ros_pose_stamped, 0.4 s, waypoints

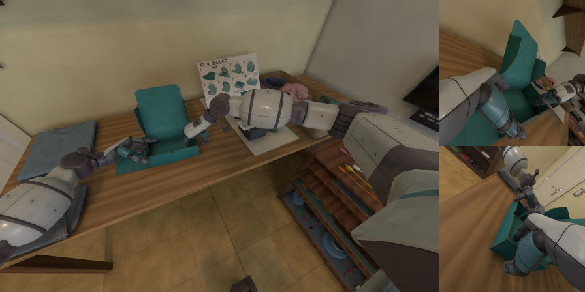R 712 -132 46, 21 2 -98, 16 99 5, 30, tips 21 22 153, 21 93 155, 9 53 85. L 742 84 65, -37 -87 -33, -93 38 5, 76, tips 21 4 154, 21 -130 152, 8 -54 93. Base. Camera 209 -33 593, 60 -27 -75, -42 -91 0
right_pose: {position: {x: 0.7123, y: -0.1318, z: 0.0463}, orientation: {x: 0.084, y: 0.991, z: 0.017, w: 0.103}}
right_gripper: {position: 0.0304}
right_thumb: {thumb_x: 0.0215, thumb_y: 0.0223, thumb_z: 0.1532}
right_index: {index_x: 0.0214, index_y: 0.0934, index_z: 0.1550}
right_middle: {middle_x: 0.0093, middle_y: 0.0528, middle_z: 0.0854}
left_pose: {position: {x: 0.7425, y: 0.0841, z: 0.0647}, orientation: {x: 0.468, y: -0.669, z: 0.305, w: 0.491}}
left_gripper: {position: 0.0755}
left_thumb: {thumb_x: 0.0214, thumb_y: 0.0039, thumb_z: 0.1536}
left_index: {index_x: 0.0209, index_y: -0.1299, index_z: 0.1524}
left_middle: {middle_x: 0.0082, middle_y: -0.0542, middle_z: 0.0928}
base: {forward: 0.0000, left: 0.0000, turn_left: 0.000}

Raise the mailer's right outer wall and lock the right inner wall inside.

right_pose: {position: {x: 0.7134, y: -0.1323, z: 0.0145}, orientation: {x: 0.082, y: 0.993, z: 0.010, w: 0.085}}
right_gripper: {position: 0.0343}
right_thumb: {thumb_x: 0.0217, thumb_y: 0.0221, thumb_z: 0.1534}
right_index: {index_x: 0.0214, index_y: 0.0932, index_z: 0.1550}
right_middle: {middle_x: 0.0078, middle_y: 0.0626, middle_z: 0.1120}
left_pose: {position: {x: 0.7439, y: 0.0845, z: 0.0494}, orientation: {x: 0.481, y: -0.649, z: 0.292, w: 0.511}}
left_gripper: {position: 0.0607}
left_thumb: {thumb_x: 0.0227, thumb_y: -0.0016, thumb_z: 0.1546}
left_index: {index_x: 0.0099, index_y: -0.1289, index_z: 0.1494}
left_middle: {middle_x: 0.0081, middle_y: -0.0543, middle_z: 0.0932}
base: {forward: 0.0000, left: 0.0001, turn_left: 0.000}
